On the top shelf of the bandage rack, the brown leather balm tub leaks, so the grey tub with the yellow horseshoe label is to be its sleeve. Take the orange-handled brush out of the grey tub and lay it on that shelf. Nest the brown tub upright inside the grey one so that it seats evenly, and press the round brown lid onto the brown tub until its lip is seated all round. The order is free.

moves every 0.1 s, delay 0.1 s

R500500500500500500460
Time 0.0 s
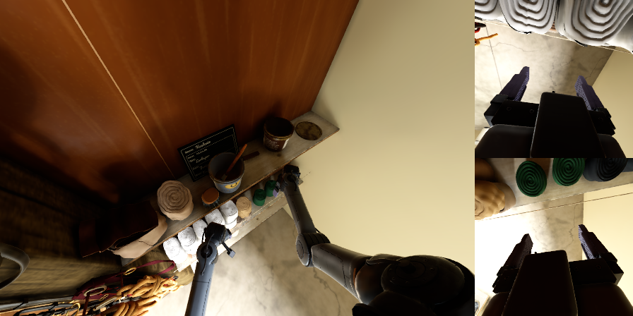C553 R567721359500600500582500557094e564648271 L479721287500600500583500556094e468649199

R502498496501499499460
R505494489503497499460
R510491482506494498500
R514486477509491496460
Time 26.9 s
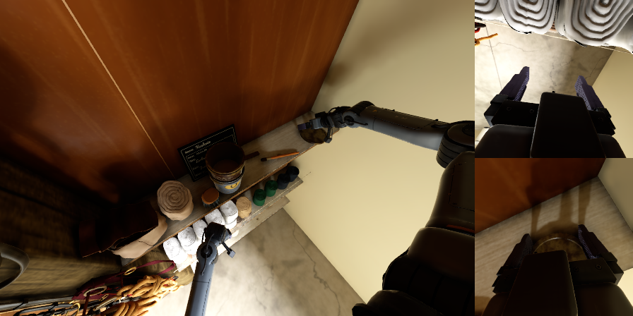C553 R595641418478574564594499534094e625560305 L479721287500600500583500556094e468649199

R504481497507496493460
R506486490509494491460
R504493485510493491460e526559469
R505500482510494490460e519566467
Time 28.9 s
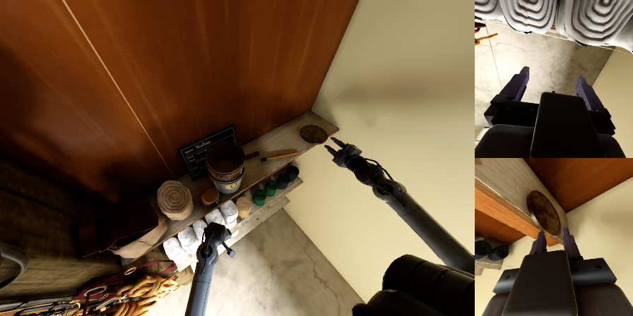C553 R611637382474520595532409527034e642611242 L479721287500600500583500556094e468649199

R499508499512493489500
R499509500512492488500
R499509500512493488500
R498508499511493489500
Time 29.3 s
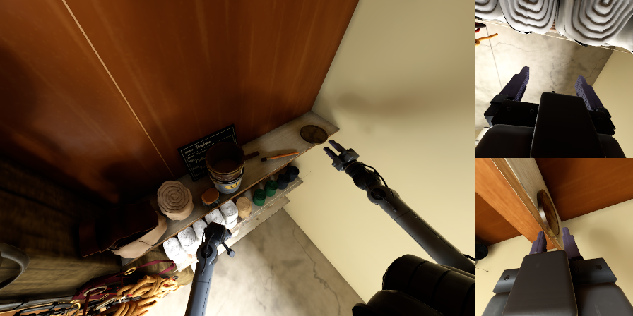C553 R610641382466507594513402512034e641613243 L479721287500600500583500556094e468649199

R498507498509494492500
R500504499506496494500
R500503500503498496500
hold
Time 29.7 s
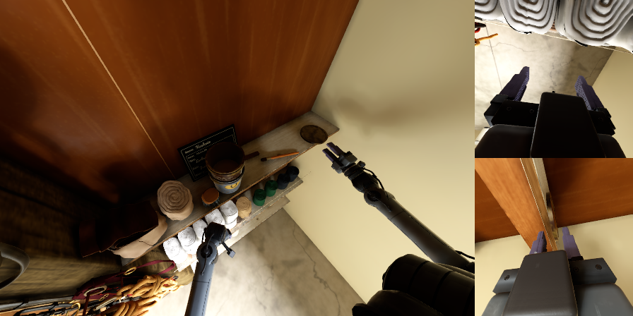C553 R610643381459500591500400501034e640614245 L479721287500600500583500556094e468649199

hold
R499500500
hold
R500500500
R500500500501500500500
hold
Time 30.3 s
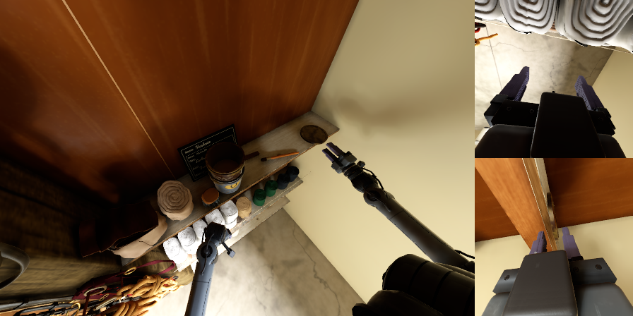C553 R610643381459500591500400500034e640614246 L479721287500600500583500556094e468649199

R500500500
R499500502
R498500506
R496500509
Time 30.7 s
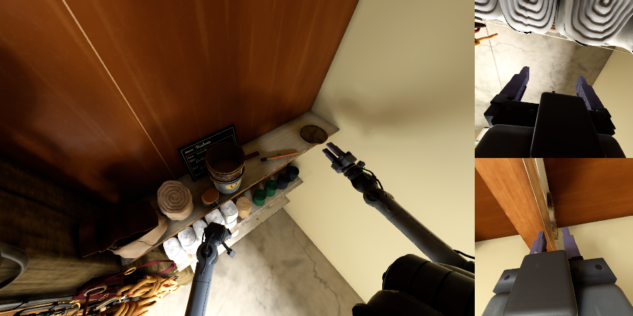C553 R610644381459500591500400499034e640614246 L479721287500600500583500556094e468649199

R495500511
R496500512500500500465
R496499511
R497500507
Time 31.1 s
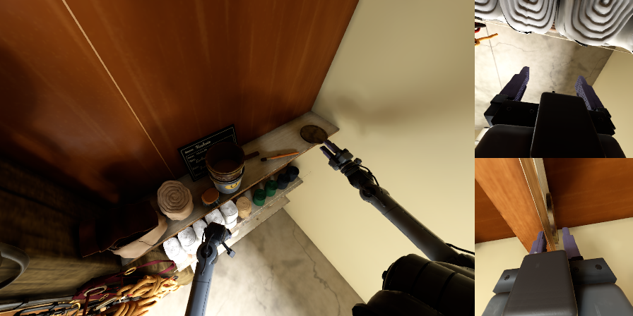C553 R608643386459499591500400499034e639615250 L479721287500600500583500556094e468649199

R499501503
hold
hold
hold
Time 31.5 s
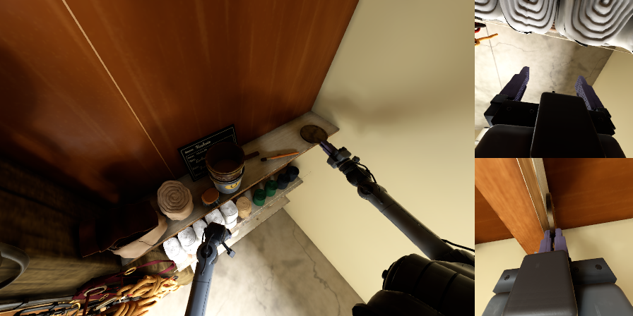C553 R607643388459500591500400499008e638616252 L479721287500600500583500556094e468649199

hold
hold
R499492499
R496483498500499500500
R491474496500497500500
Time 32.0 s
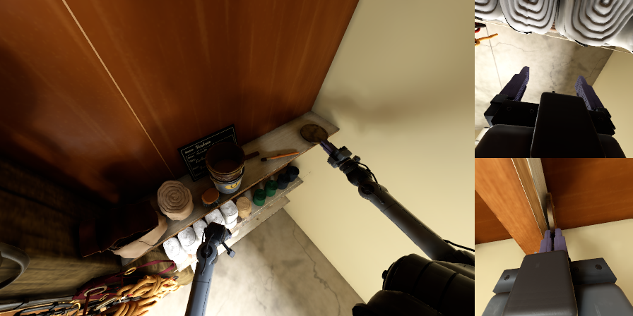C553 R607641388459499591500400499008e639615252 L479721287500600500583500556094e468649199

R485468493500495500500
R475467489500490500500
R467469485500485500500
R464471483500483500500e506488500
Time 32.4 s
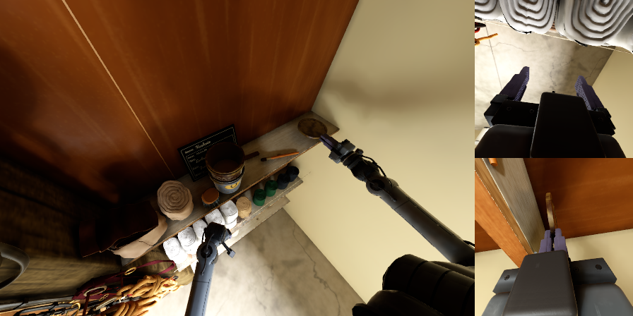C553 R598627384449500586500400500008e643609250 L479721287500600500583500556094e468649199

R464472483500482500500e503493502
R463473482500482500500e501498504
R464473482500482500500e502495507
R465473482500482500500e501496509
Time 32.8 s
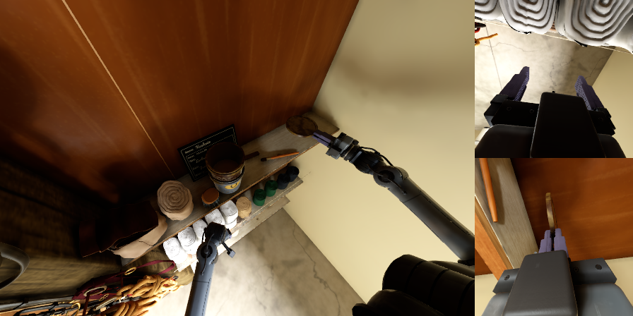C553 R581615376428500569500400500008e645605251 L479721287500600500583500556094e468649199

R465473482500482500500e499498513
R464473481500483500500
R464474481500483500500
R463476481500482500500
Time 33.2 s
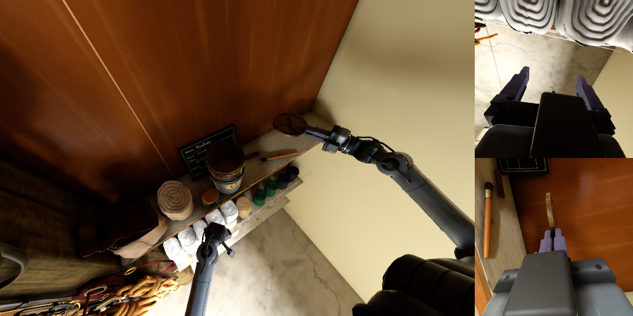C553 R566603367412500548500400500008e645603256 L479721287500600500583500556094e468649199

R463478480500482500500
R461482478500482500500
R459487477500483501500
R457491477500483501500
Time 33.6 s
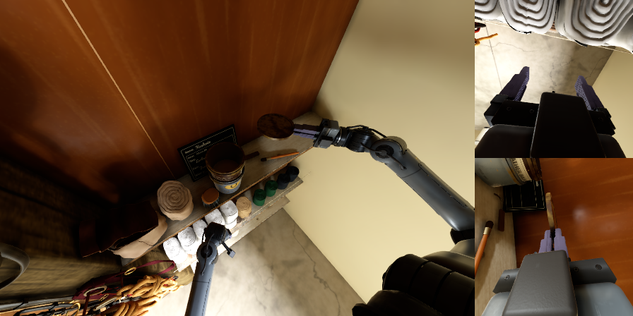C553 R549594358402500522500400500008e645598266 L479721287500600500583500556094e468649199

R456494476500483500500e495483529
R456497476500483500500
R456500476500483500500
R457501476500484500500
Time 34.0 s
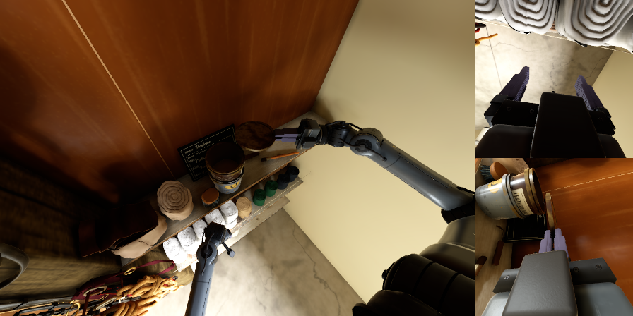C553 R529592347400500495500400500008e642591279 L479721287500600500583500556094e468649199

R461501479500486500500
R473501485500490500500e488462528
R484501490500494500500
R492502495500497500500
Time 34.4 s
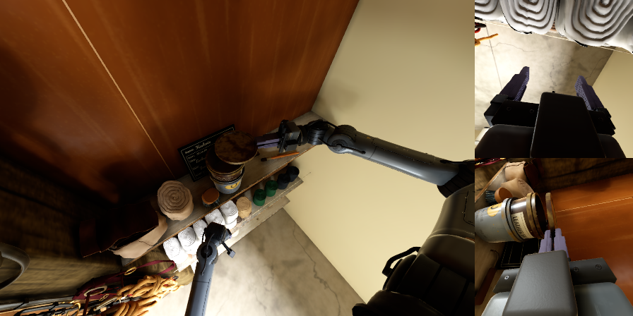C553 R514593339403500477500400500008e636577293 L479721287500600500583500556094e468649199

R497501498
R499500500
hold
hold
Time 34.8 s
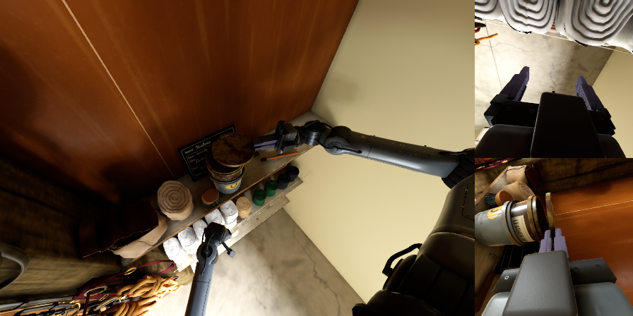C553 R513593338403500475500400500008e634570297 L479722287500600500583500556094e468649199

hold
R494504499e493484509
R488508497500500499500e485471515
R485509496e482475517
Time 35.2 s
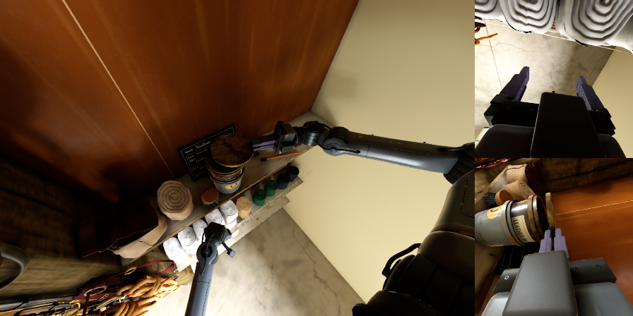C553 R511594338403501475499400500008e633567298 L479722287500600500583500556094e468649199

R486509496500500499500e485486514
R491510497
R497509499
R499507500
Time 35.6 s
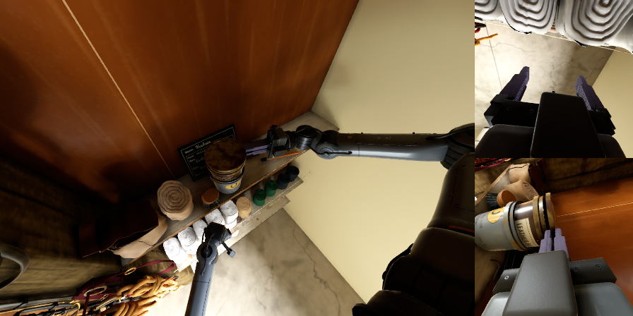C553 R506598336403502475498400500008e627559304 L479721287500600500583500556094e468649199

R498502500
hold
hold
hold
R500503499
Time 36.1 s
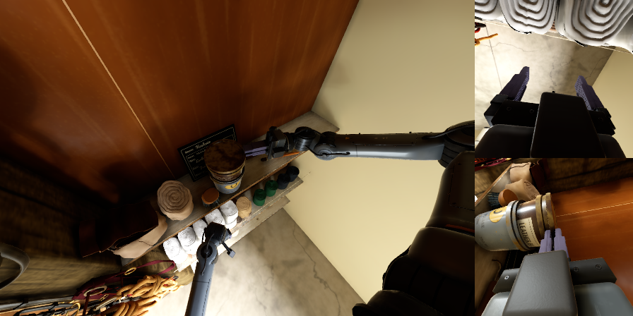C553 R506599336403502475498400500008e625559306 L479721287500600500583500556094e468649199

R500505499
R500504500
R500502500500500500516
R500501500
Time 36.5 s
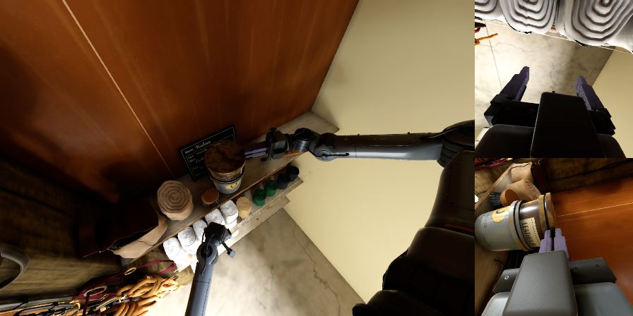C553 R506601336403502475498400500008e625559306 L479721287500600500583500556094e468649199

hold
hold
hold
hold
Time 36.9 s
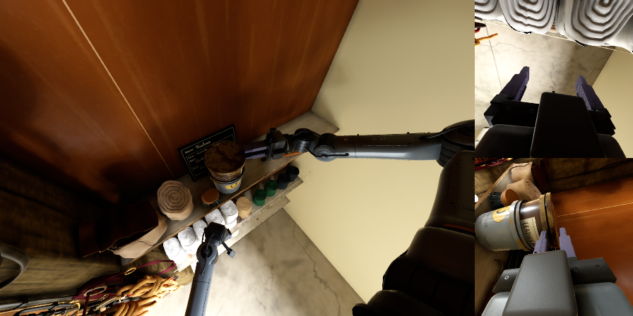C553 R506601336403502475498400500024e625559306 L479721287500600500583500556094e468649199

R507500502
R514498504500500499476
R512490504500501496500e520512482
R506482502501501494500e522522479
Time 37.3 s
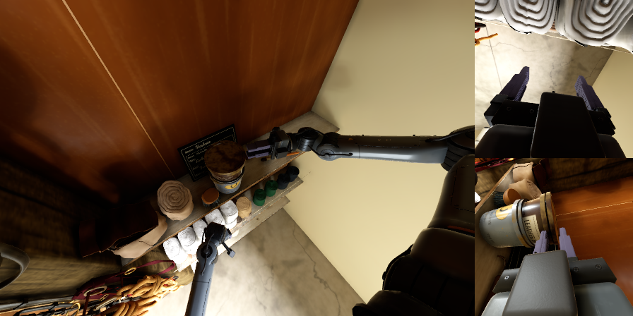C553 R509600337403504476496400500024e627561304 L479721287500600500583500556094e468649199

R501480500502500491500e516523483
R493485497503500486500e504504497
R487491497504501483500e493479506
R483498496504501482500e488462511
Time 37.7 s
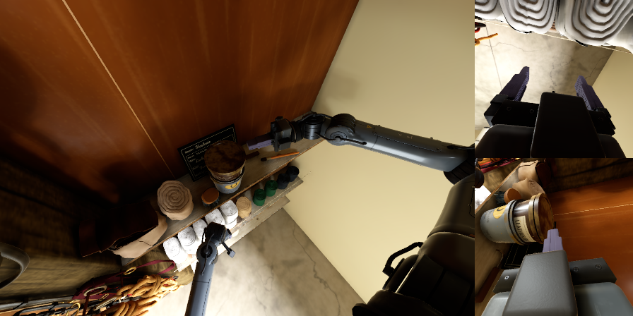C553 R508593337405520477480402496000e634567298 L479721287500600500583500556094e468649199

R482500496504501482500e483456512
R482501496504501481500
R483501496503502482500
R483500496504502482500
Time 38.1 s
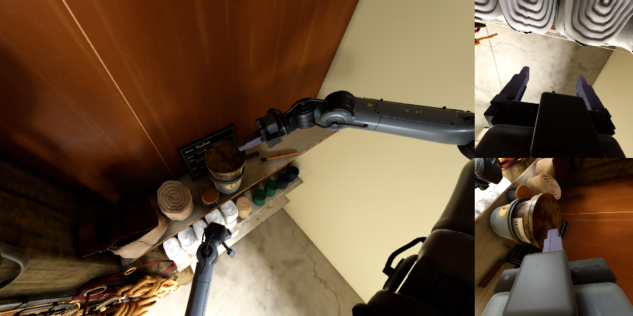C553 R500593335414547481454412491000e626549303 L479721287500600500583500556094e468649199

R485502496504501482500
R487503497504501482500
R489504497504501482500
R490504497504501482500
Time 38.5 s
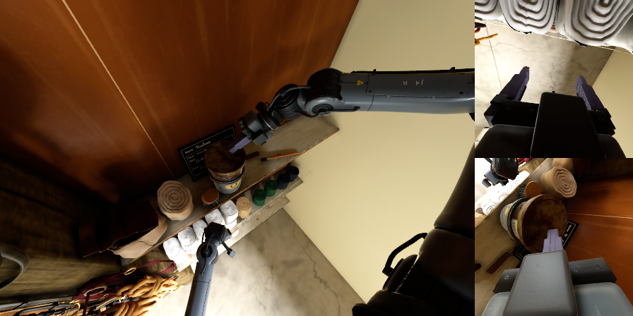C553 R494594333430570486431428487000e612529305 L479721287500600500583500556094e468649199

R490504498503501483500
R491504498503502483500
R492503498503502485500e466481499
R494502498503501489500e477492501
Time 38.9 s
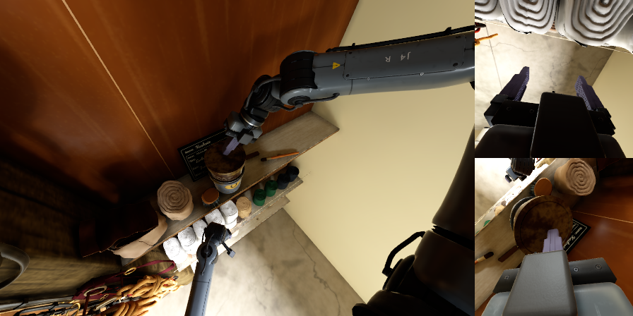C553 R490595332450586491415450486000e594515304 L479721287500600500583500556094e468649199

R497501499502500493500e486497502
hold
R500500500500500499500e500503503
Re501506504
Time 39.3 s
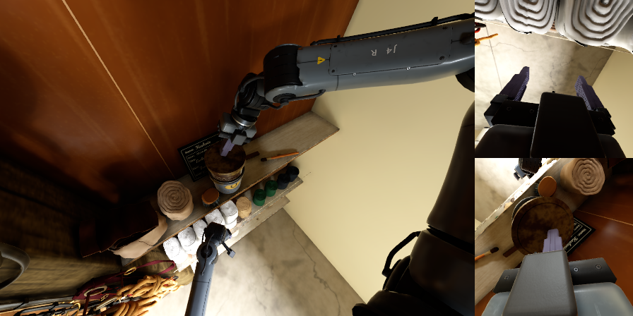C553 R489596332458591493411458485000e587513305 L479722287500600500583500556094e468649199

hold
hold
R500505500e501506505
R500510501e501510508
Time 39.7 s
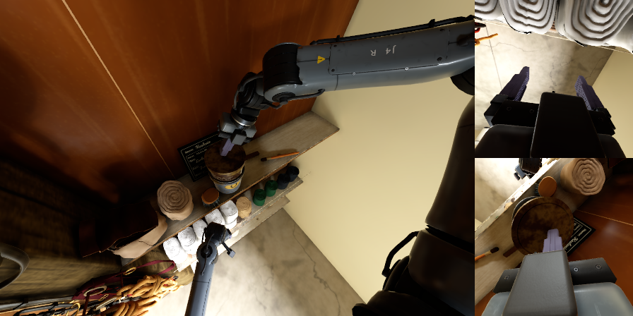C553 R488596332458591493411458485000e587514306 L479721287500600500583500556094e468649199

R500511500e501510508
R499510500e500508506
R500510500e499506505
R500513500
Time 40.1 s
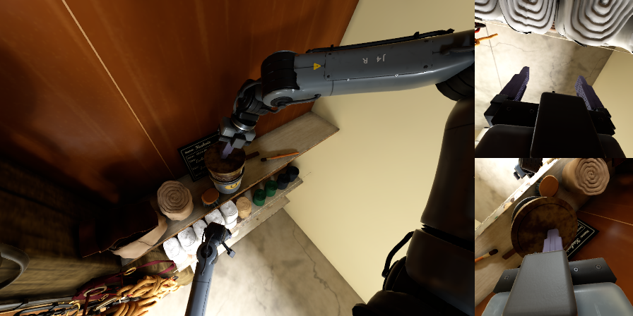C553 R488599332458591493411458485000e588518309 L479721287500600500583500556094e468649199

R500516500
R500518500
R500518500
hold
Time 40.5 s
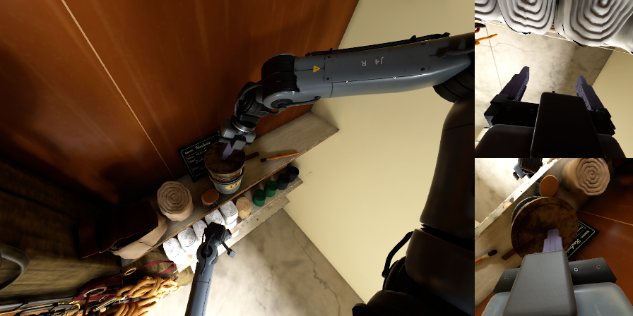C553 R488601332457590493411457485000e588519309 L479722287500600500583500556094e468649199

hold
R500511500
R500502500
R500490500
R503479499500500500540
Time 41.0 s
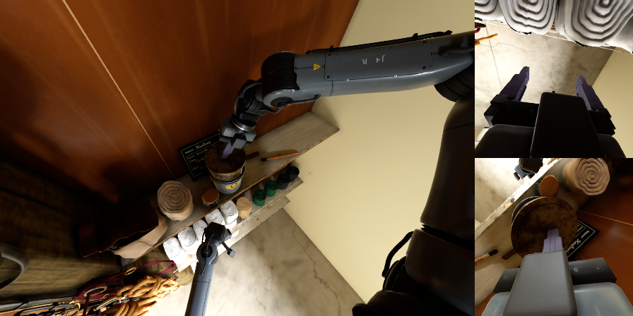C553 R489599332458591493411458485000e588518309 L479722287500600500583500556094e468649199

R519475497500500500540
R537479495500500500540
R547485493500500500540
R551489492500500500540
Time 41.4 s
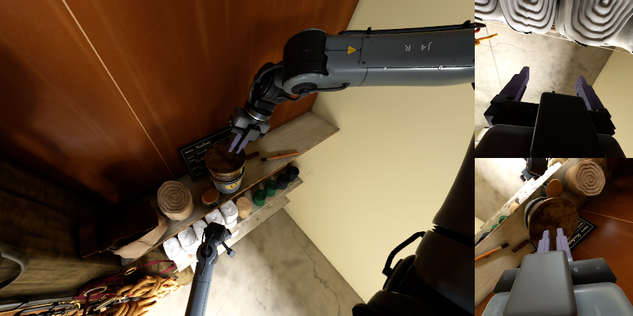C553 R500590330458590493411457485021e597516304 L479721287500600500583500556094e468649199

R551492492500500500540
R547493492500500499527e540520485
R535494494
R523496497
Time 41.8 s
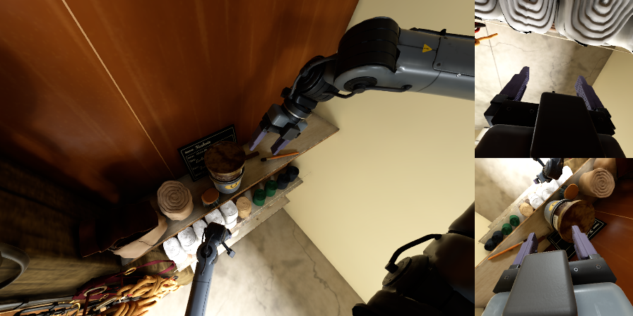C553 R520586327458590494411457485070e617523297 L479722287500600500583500556094e468649199

R512499498
R504500499
hold
hold
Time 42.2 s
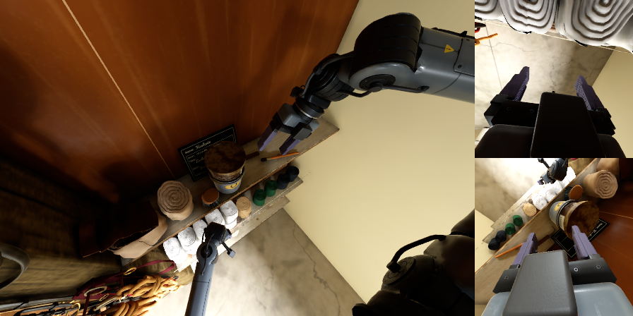C553 R525585326458591493411458485070e622527295 L479722287500600500583500556094e468649199

hold
hold
hold
hold
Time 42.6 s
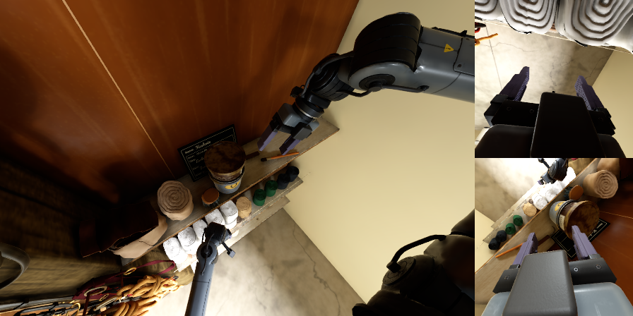C553 R525585326458591493410458485070e622526295 L479722287500600500583500556094e468649199

hold
hold
hold
hold
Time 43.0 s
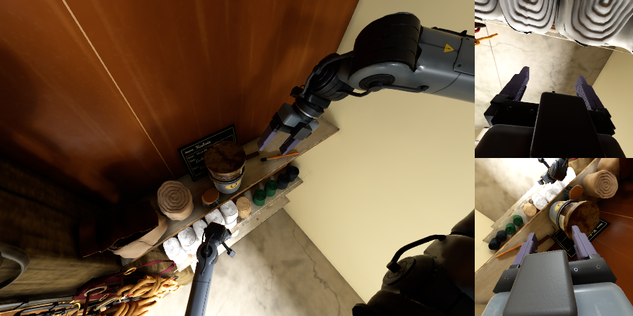C553 R525585326458591493410458485070e622526295 L479722287500600500583500556094e468649199

done
